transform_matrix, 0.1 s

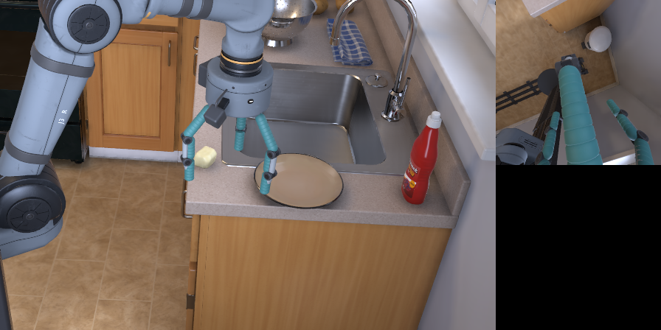R 117 -485 1186, 0 0 -100, 0 -100 0, 128. Base. Camera -736 -132 1871, 74 -33 -58, -35 -93 9
matrix: 1.000 -0.001 -0.001 0.117 -0.001 -1.000 0.000 -0.485 -0.001 0.000 -1.000 1.186; gripper: 0.128
base: 0.000 0.000 0.000

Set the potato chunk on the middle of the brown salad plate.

matrix: 1.000 0.000 0.000 0.118 0.000 -1.000 0.000 -0.485 0.000 0.000 -1.000 1.186
base: -0.020 -0.055 0.072
